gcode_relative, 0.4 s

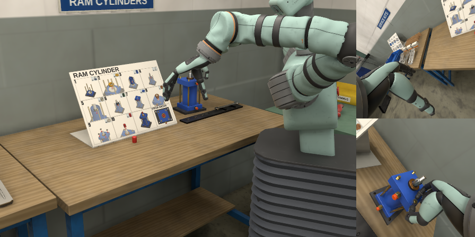R 533 -378 156, 0 0 -100, 94 -33 0, 11, tips 15 22 90, 14 56 91, 6 37 60. L 328 436 309, 0 0 -100, -94 -35 0, 81, tips 13 10 103, 18 -89 104, 3 -90 105. Base. Camera 25 1327 576, 32 -89 -33, -94 -35 1

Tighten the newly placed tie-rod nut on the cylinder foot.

T1 G91 G1 X0.9 Y0.8 Z0.3 A-0.1 B-0.2 C2.1 S8.0
T1 M100 (thumb) 0.0 3.4 0.0
T1 M100 (index) 0.4 -4.1 -0.5
T1 M100 (middle) 0.0 -0.2 3.7
T2 G91 G1 X0.4 Y0.2 Z-0.2
